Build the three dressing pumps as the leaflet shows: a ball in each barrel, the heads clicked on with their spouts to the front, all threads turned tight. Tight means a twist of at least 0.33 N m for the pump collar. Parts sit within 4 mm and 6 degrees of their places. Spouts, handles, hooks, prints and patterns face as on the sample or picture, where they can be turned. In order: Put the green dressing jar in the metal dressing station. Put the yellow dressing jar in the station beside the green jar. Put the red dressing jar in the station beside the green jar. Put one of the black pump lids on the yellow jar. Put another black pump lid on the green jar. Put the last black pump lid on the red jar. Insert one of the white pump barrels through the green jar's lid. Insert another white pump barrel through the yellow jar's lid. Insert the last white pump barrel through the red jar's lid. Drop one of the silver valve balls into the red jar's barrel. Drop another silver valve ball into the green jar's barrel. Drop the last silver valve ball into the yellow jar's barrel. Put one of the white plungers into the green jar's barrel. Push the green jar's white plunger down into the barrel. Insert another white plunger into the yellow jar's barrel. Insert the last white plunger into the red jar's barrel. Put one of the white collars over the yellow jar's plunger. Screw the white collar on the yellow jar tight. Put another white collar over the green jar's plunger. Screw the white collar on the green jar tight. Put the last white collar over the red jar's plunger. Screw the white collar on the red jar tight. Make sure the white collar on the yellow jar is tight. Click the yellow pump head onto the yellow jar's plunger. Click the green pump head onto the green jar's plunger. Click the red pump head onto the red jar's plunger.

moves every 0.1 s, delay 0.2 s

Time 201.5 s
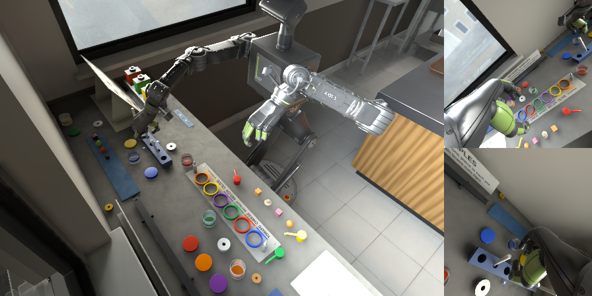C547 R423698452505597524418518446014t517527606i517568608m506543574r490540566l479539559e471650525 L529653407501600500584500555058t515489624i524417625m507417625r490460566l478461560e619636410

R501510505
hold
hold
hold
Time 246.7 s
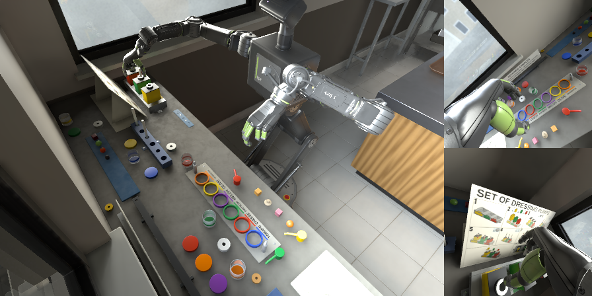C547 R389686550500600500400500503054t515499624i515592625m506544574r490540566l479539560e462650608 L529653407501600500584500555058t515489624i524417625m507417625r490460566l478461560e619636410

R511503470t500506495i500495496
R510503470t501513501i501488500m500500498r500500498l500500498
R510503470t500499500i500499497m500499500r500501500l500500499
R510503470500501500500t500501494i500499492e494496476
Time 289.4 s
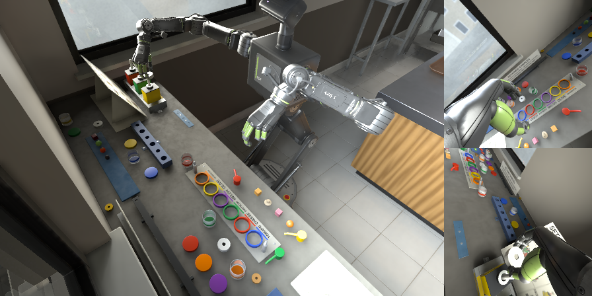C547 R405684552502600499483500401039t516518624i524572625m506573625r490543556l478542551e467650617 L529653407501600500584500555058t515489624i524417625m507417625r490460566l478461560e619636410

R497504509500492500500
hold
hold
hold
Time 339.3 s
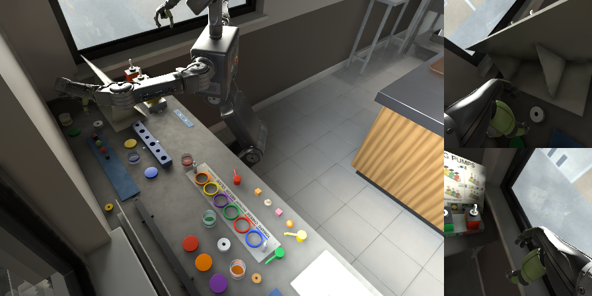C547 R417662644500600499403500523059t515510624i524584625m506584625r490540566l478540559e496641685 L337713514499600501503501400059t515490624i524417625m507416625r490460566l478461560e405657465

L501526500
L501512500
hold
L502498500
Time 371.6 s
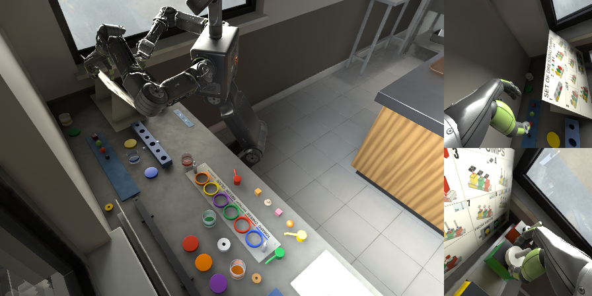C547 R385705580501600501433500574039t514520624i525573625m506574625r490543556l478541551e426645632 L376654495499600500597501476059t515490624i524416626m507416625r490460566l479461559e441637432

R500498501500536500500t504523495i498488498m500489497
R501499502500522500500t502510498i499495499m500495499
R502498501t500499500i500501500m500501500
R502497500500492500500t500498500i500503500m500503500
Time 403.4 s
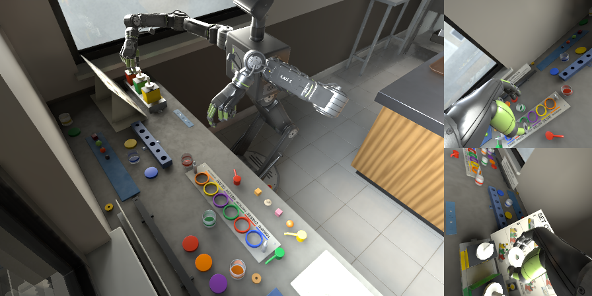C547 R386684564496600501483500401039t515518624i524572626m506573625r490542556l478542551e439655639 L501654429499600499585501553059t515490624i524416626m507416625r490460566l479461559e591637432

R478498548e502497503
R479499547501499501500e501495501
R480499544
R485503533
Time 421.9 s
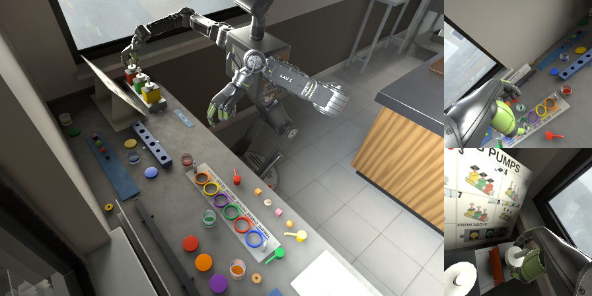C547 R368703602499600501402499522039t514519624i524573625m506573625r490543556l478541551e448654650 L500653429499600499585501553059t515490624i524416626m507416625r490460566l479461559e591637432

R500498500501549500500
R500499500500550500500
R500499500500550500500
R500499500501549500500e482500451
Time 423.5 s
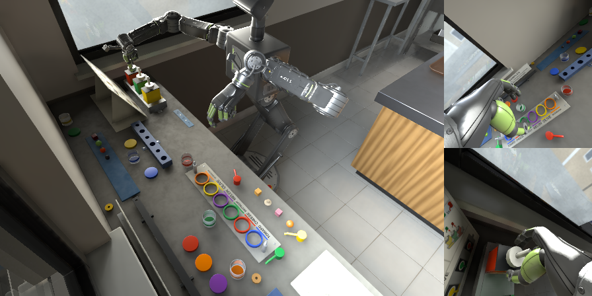C547 R368704601501600501465499594059t515510624i524584626m506584625r490541560l478540555e434649628 L501654429499600499585501553059t515490624i524416626m507416625r490460566l479461559e591637432

R502499501499452499500l500500502
R502499501499452500500r500500502l500500502
R502499501499453500500
R502500502499453500500r500501501
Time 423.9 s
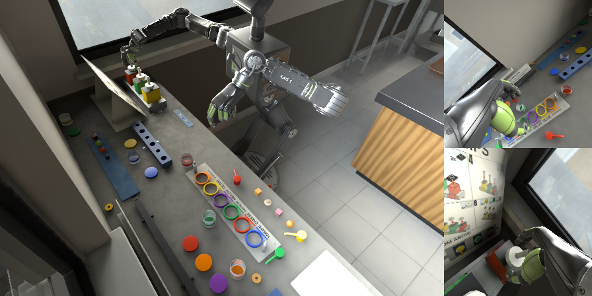C547 R368704601501600502411500545059t515510624i524583626m506584625r490539564l479540557e444652645 L501654429499600499585501553059t515490624i524416626m507416625r490460566l479461559e591637432

R501499502499456500500r500501501l500500501
R501499502499459499500
R501499501500461499500
R501499501500461500500l501499501
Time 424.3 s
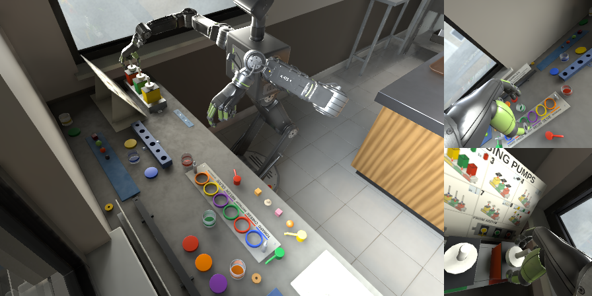C547 R369704602499600501403499477059t515510624i524583626m506583625r490540566l478540559e453656655 L501654429499600499585501553059t515490624i524416626m507416625r490460566l479461559e591637432

R501499501499461500500e491496491
R501499502499459500500
R500498501500457500500
R501499500500459500500t500511500i499489500m500489500
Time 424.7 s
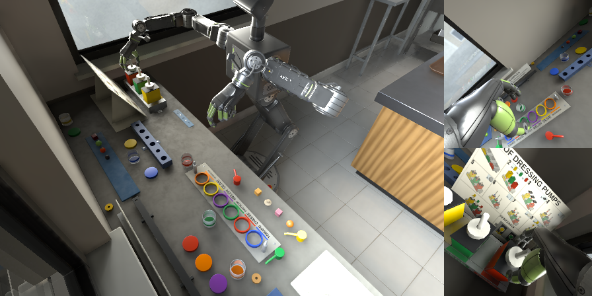C547 R369704602499600500432500427059t515510624i524583626m506583625r490540566l479539560e451656654 L500654429499600499585501553059t515490624i524416626m507416625r490460566l479461559e591637432

R501498499499466500500t500512500i499488500m500488500e479495471
R501498500499476500500t500512500i500488500m500488500
R501497501500488501500t500499500i500499500m500499500
Rt500508498i500496499m500497498r500500499l500500499
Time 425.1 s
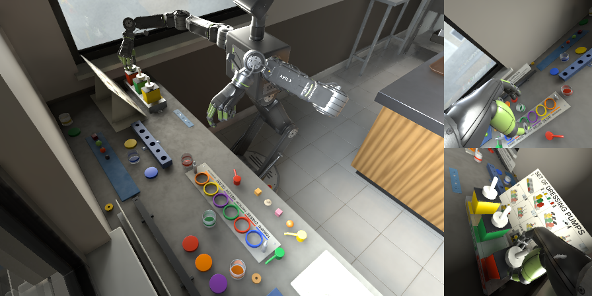C547 R368704602499600499484499401043t515517624i523575626m506575626r490540566l479539560e442654643 L500654429499600499585501553059t515490624i524416626m507416625r490460566l479461559e591637432

Rt501519496i499492498m500492497r500500497l500500497
Rt501527493i499487497m500488496
Rt501525494r500500497l501500497
Rt501526494i498485497m500486496r500500497l501501497
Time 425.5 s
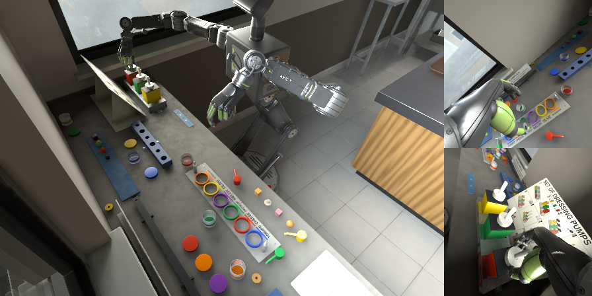C547 R368704603498600499494499400040t516518624i524574626m506574625r490540565l479539559e440654640 L500654429499600499585501553059t515490624i524416626m507416625r490460566l479461559e591637432

Rr500500497
Rr500500497l500500498
R502498500500502500500t501526493i498486497r500500497l500500498
R502499500500511500500
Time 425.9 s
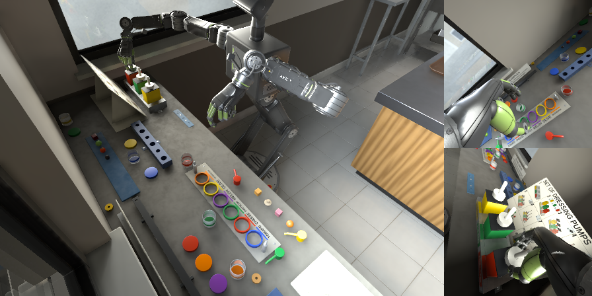C547 R368704603498600499494499400039t515519624i524573626m507573625r490540561l479540555e440654640 L500654429499600499585501553059t515490624i524416626m507416625r490460566l479461559e591637432

R502499500500522500500
R502499500500533500500t503526493r500501498l500501498
R502499500500541501500
R502499499500542501500
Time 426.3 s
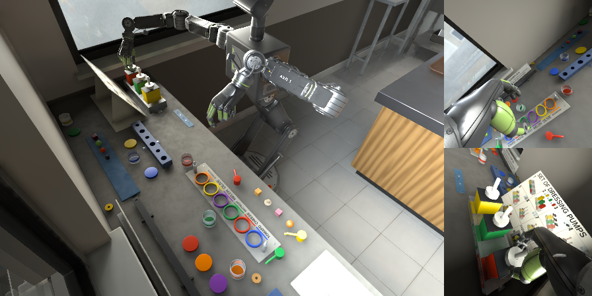C547 R368704603499600500477499403039t514519624i524573626m507574625r491540559l479540553e443654645 L500654429499600499585501553059t515490624i524416626m507416625r490460566l479461559e591637432

R502499499500541501500r499501499l500501499
R501499499500540500500
R501499498500539500500
R501499498500539501500r500502499
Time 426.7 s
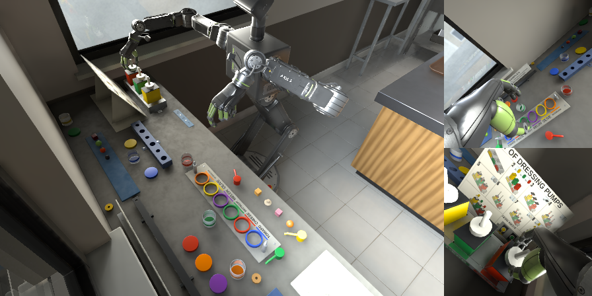C547 R369704603498600501425499433039t514519624i524573626m507574625r490541557l479541551e452656655 L501654429499600499585501553059t515490624i524416626m507416625r490460566l479461559e591637432

R501499499500542501500
R500499500500545501500e487489485
R500499500500548500500
R500498500501549500500
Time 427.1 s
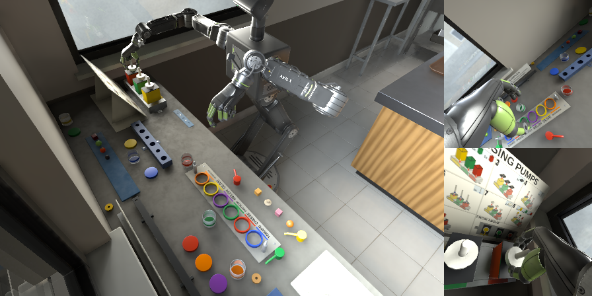C547 R369704602499600501401499487039t514519624i524573626m507574625r490543556l478542551e452656654 L500654429499600499585501553059t515490624i524416626m507416625r490460566l479461559e591637432

R499499499501549500500
R499499499501549501500t505526494
R500499500501550500500
R500499500501550500500
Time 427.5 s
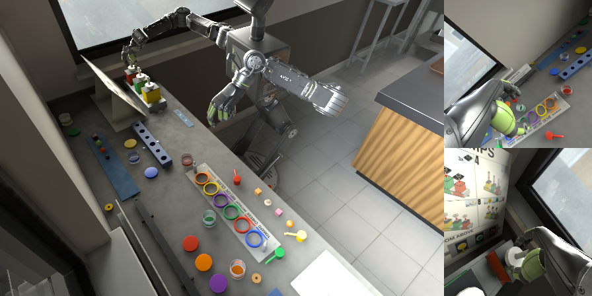C547 R368704601500600501417500555039t514519624i524572626m507574625r490543556l478542551e442651643 L500654429499600499585501553059t515490624i524416626m507416625r490460566l479461559e591637432

R500499500501549500500e480497453
R501499500500549500500
R501499500500543500500
R501500500500533500500t503524494i498488497m499488496
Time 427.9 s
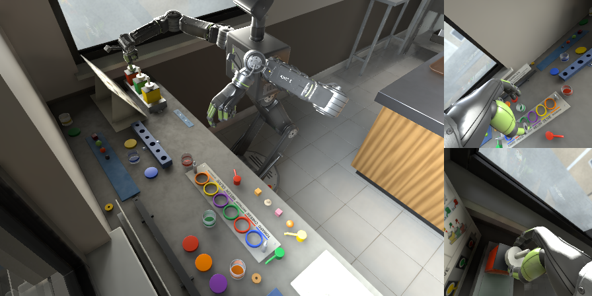C547 R368705601501600501476499597039t515519624i524573626m507573625r490543556l478542551e432649625 L500654429499600499585501553059t515490624i524416626m507416625r490460566l479461559e591637432

R501499500500520500500t501511498i499494499m500494499
R501498500t500499500i500501500m500501500
R502498500500493500500t500497500i500502500m501503500
R502498500500481500500t500496500i500504500m500504500
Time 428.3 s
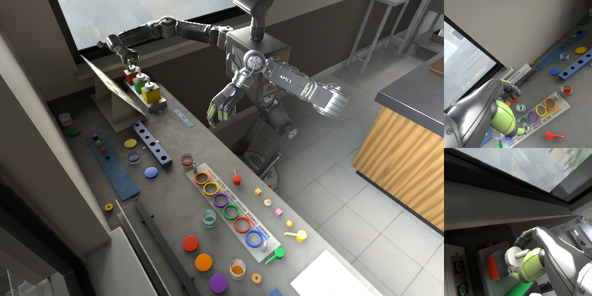C547 R367705601501600500526499597039t515519624i524573626m506573626r490543556l478542551e428652611 L500654429499600499585501553059t515490624i524416626m507416625r490460566l479461559e591637432

R502499501500469500500t500491500i500510500m500510500r500499502l500499501e508491529
R502499501500458499500t500493500i500510500m500508500r500498506l500498505
R502499501500453499500t500496500i500506499r500499504l500499504
R502499500499452499500i500500499m500500499r500497504l501499506
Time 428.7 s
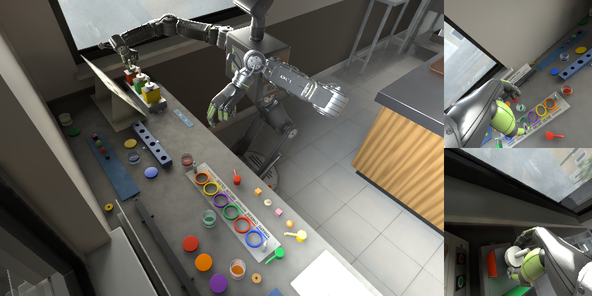C547 R368704601501600501500499600050t515514624i524579626m507579626r490543556l478541551e430650618 L501654429499600499585501553059t515490624i524416626m507416625r490460566l479461559e591637432

R503499500499451499500t500501500r500498504
R503499501499451500500i500499500m500499500l501499504
R502499501499452500500l500500502
R502499501499452500500r500500502
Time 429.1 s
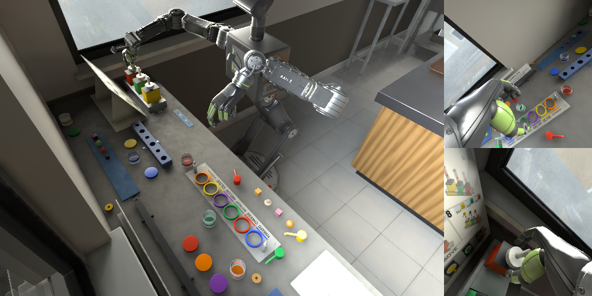C547 R368704601501600502433499574059t515510624i524584625m507583625r490539562l479539557e438650637 L501654429499600499585501553059t515490624i524416626m507416625r490460566l479461559e591637432

R502499501500453500500
R502499501500453499500r500501501
R501499501499456499500r500501501
R501499502499459500500
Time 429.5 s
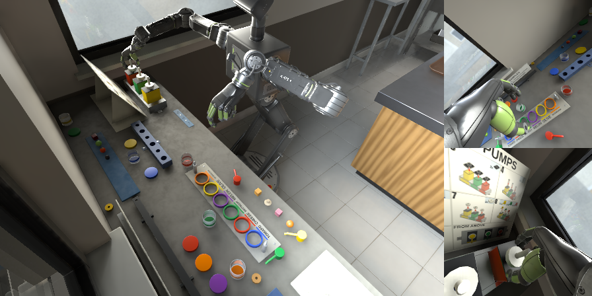C547 R369704602499600502401499511058t515510624i524583625m507583625r490539565l478539559e449655652 L501654429499600499585501553059t515490624i524416626m507416625r490460566l479461559e591637432

R501499502499461500500
R501499502499461499500
R501499501499461500500e491495490
R501499501500459500500
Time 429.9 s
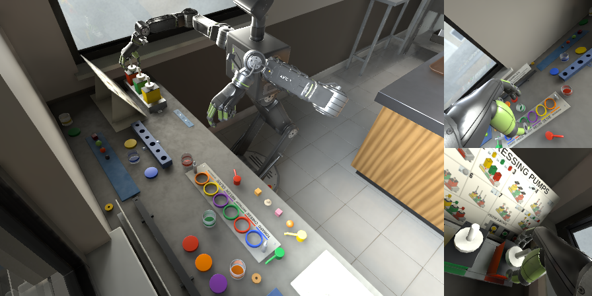C547 R369704602499600501414499450058t515510624i524583625m507583625r490540566l479539559e453657655 L500654429499600499585501553059t515490624i524416626m507416625r490460566l479461559e591637432

R500498501500457500500
R501499500499459500500t500511500i500489500m500489500
R501498500499466500500t500512500i500487500m500488500
R501498500500476500500t500511500i500488500m500488500e483496475
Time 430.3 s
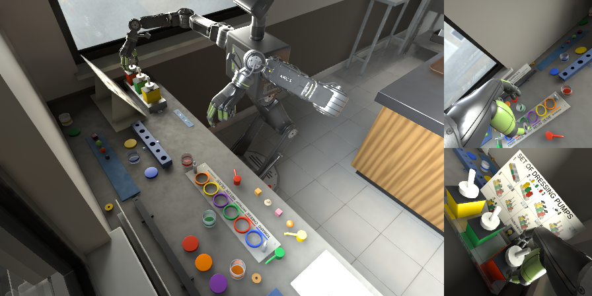C547 R368704603499600500458500409058t515510624i524583625m507583625r490540566l479539559e447655649 L500654429499600499585501553059t515490624i524416626m507416625r490460566l479461559e591637432

R502498500500488500500t500499500i499500500m500499500
R502498501t500509498i499498499m500496498r500500499l500500499
Rt501520496i499493499m499492497r500500497l501500497
Rt501527493i499488497m499488495
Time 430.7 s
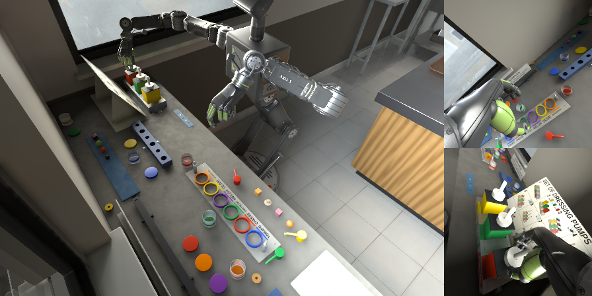C547 R368704602499600499494499400042t516517625i524574626m507574626r490540566l479539559e440654640 L500654429499600499585501553059t515490624i524416626m507416625r490460566l479461559e591637432

Rt501525494m500487496r500500497l501501497
Rt501525493i499485497m500485495r500500497
Rm500486496r500500497l500500498
R501499500500501501500i498486497r500500497l500500498
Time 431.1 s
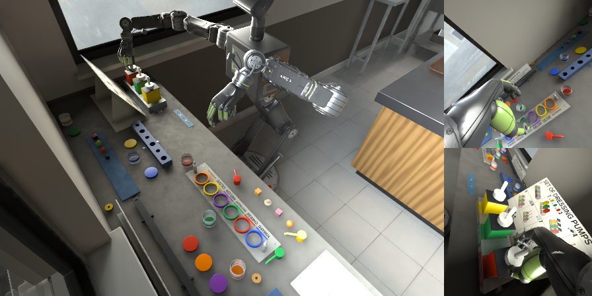C547 R368704603499600499494499400039t516520624i524574625m506574625r490540563l479540556e440654640 L500654429499600499585501553059t515490624i524416626m507416625r490460566l479461559e591637432

R501499500500509501500
R502499501500520500500i498487497r500501497l500501498
R502499500500532500500
R502499500501540500500
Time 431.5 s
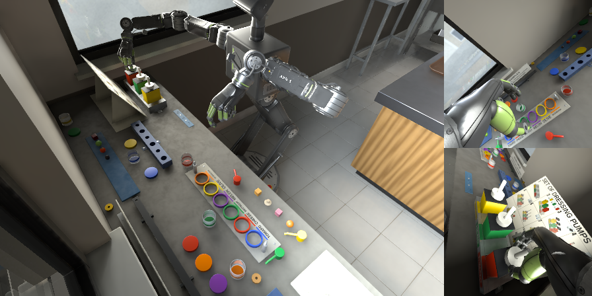C547 R368704603498600499488499401039t515520624i524573625m506574625r491540559l479540554e441654642 L500654429499600499585501553059t515490624i524416626m507416625r490460566l479461559e591637432

R502499500500542501500r499501499l500501498
R502499499500541501500
R501499498500539501500
R501499498500539500500t504526494r500501499
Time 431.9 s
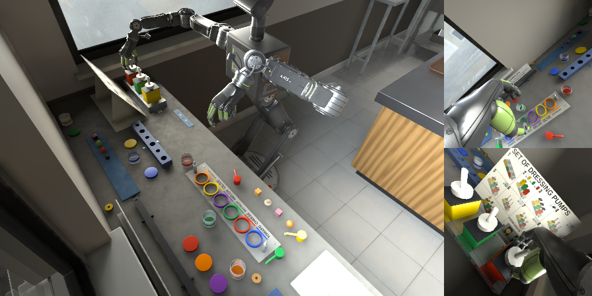C547 R368704603499600501438500421039t514520624i524573625m506574625r490541557l479541552e450656653 L501654429499600499585501553059t515490624i524416626m507416625r490460566l479461559e591637432

R501499499500540500500
R501499499500542501500
R501499499500544501500e487491486
R500499499501547500500
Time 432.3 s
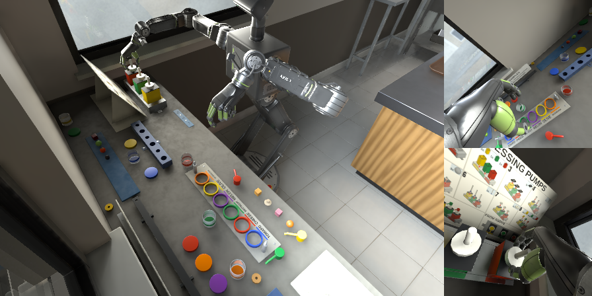C547 R369704602499600501405500469039t514520624i524573625m506574625r490542556l478542551e453656655 L500654429499600499585501553059t515490624i524416626m507416625r490460566l479461559e591637432

R499500500501549500500
R499500500501549501500
R499499500501549501500e474486461
R499499500501549500500
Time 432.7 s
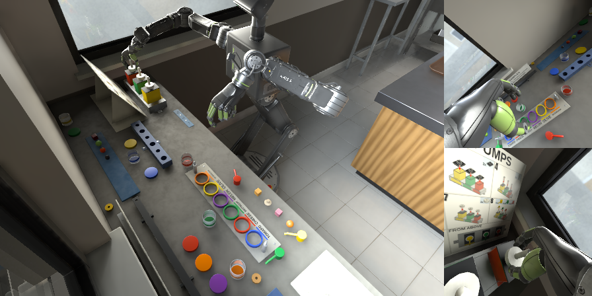C547 R368704602500600501407500536039t514519624i524573625m506574625r490542556l478542551e445652647 L500654429499600499585501553059t515490624i524416626m507416625r490460566l479461559e591637432

R500499500501550500500
R500500500501550500500
R500500500500549500500t505526493r500501499
R501500500500544500500e485505456
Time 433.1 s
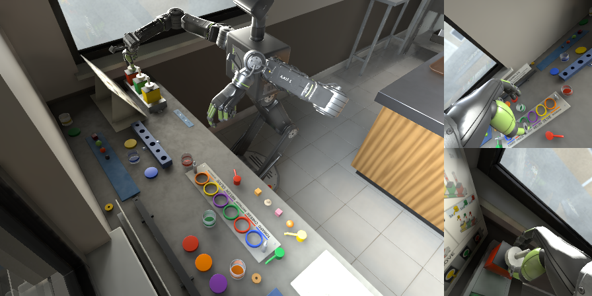C547 R368705601500600501455499589039t514519624i524573625m506574625r490542556l478542551e435648630 L500654429499600499585501553059t515490624i524416626m507416625r490460566l479461559e591637432

R501500500500535500500
R501499500500523500500t502513498i499493499m500493498
R502499500500511499500t499500500i500499500m500499500r500499500
R502499500500497499500t499498500i500502500m500502500
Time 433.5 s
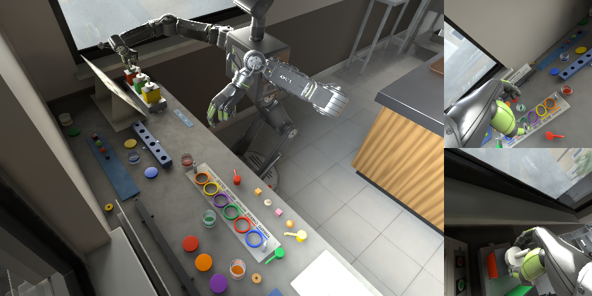C547 R367705601501600500518499598039t515520624i524573625m506574625r490543556l478542551e429650613 L500654429499600499585501553059t515490624i524416626m507416625r490460566l479461559e591637432

R502499500500484500500t499496500i500504500m500504500
R501499500500472500500t500491500i500510500m500510500r500499502l500499501
R501498500500461500500i499509500m500509500r500499503l500498505e511492535
R502499501500455500500t501495500i499505500m500505500r500499507l500499504
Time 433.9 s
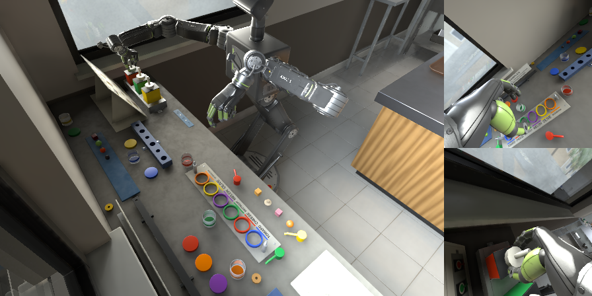C547 R368705601502600501516499599044t514517624i524576625m506576626r490542556l478542551e429650614 L500654429499600499585501553059t515490624i524416626m507416625r490460566l479461559e591637432

R503499501500454499500t501499500m500500499r500499506l501498504
R503499500499454499500t501501500m500499500l501499504
R502499500499454499500r500500502l501499504e522503539
R502499501499454500500r500500502
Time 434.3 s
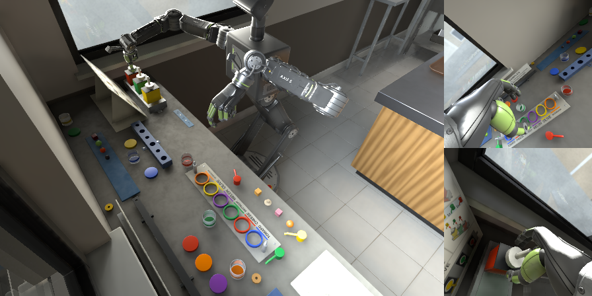C547 R368705601501600502454499589059t514509625i524584625m506584625r490540562l478540555e435649631 L501654429499600499585501553059t515490624i524416626m507416625r490460566l479461559e591637432

R503499501499454500500r500500502
R503499501500453499500l500500501
R502499501500453499500
R501499501499459500500
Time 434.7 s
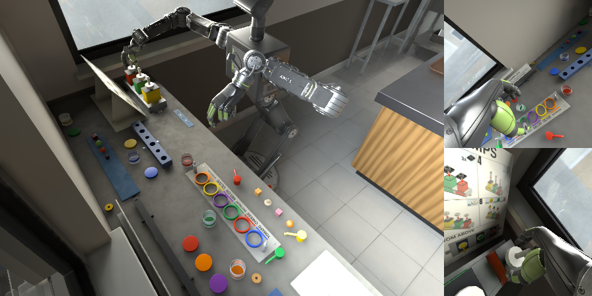C547 R368704601500600501407499538058t515510625i523584625m506584626r490540565l479539559e445652647 L501654429499600499585501553059t515490624i524416626m507416625r490460566l479461559e591637432

R500498502499467500500
R501498501499478500500
R501499501
R501499501500498500500
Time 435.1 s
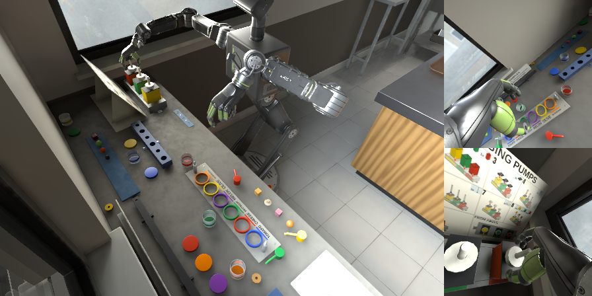C547 R368704602499600501403499477058t515510625i523584625m506584626r490540566l479539560e452656655 L500654429499600499585501553059t515490624i524416626m507416625r490460566l479461559e591637432

hold
hold
hold
hold
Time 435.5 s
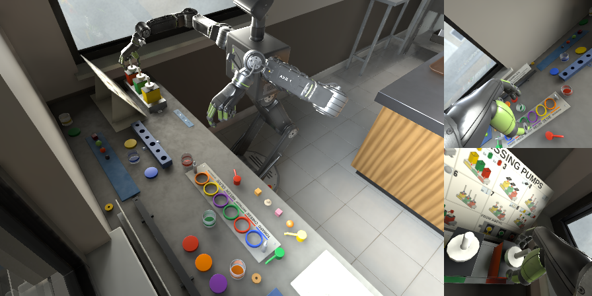C547 R368704602499600501405499469058t515510625i523584625m506584626r490540566l479539560e453656655 L500654429499600499585501553059t515490624i524416626m507416625r490460566l479461559e591637432

hold
hold
hold
R502500499
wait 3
R502500502499500500500t500503500i500498500m500498500
R502500503t501510499i500495500m500495499r500500499l500501499
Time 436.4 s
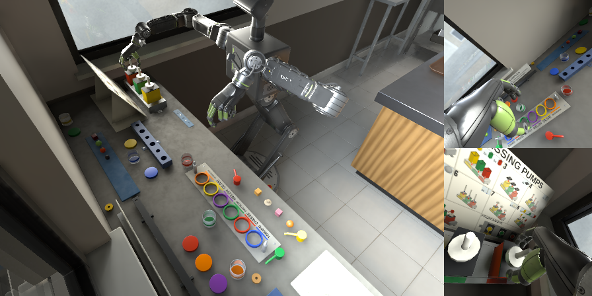C547 R369704602499600501405499469058t515510625i523584625m506584626r490540566l479539560e453656655 L500654429499600499585501553059t515490624i524416626m507416625r490460566l479461559e591637432

R502500502499500500500t500510500i500490500m500489500r500500501l500501500
R501500501t500511500i500488500m500488500
Rt500505500i500497500m500498500r500500501
Rt502522495i499492499m500493497r500500498l500500498
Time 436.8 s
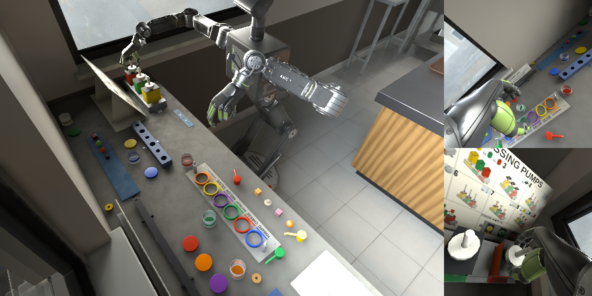C547 R369705602499600499405499469043t515519624i524577625m506577626r490540566l479540559e454657656 L500654429499600499585501553059t515490624i524416626m507416625r490460566l479461559e591637432

Rt503538486i498485496m500485494r500500497
Rt504541484i498480495m500481493l501500497
Rt504543482i498476493m499477492r500500497
R501499500500502500500t504542483r500500497l501501498
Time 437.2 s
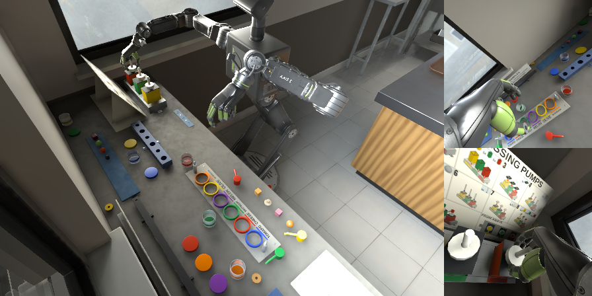C547 R369705603499600500405499469039t516522624i523576625m506576625r490540564l478540558e454657656 L501654429499600499585501553059t515490624i524416626m507416625r490460566l479461559e591637432

R501499500500512500500l500500498
R502499500500524500500t504540483i498478494m500478492r500500497l500500498
R502499500500536501500t504535488i498482496m500482495l500500498e490492489
R502500500501544501500t504535487i498481496m500481494r500500497l500501498
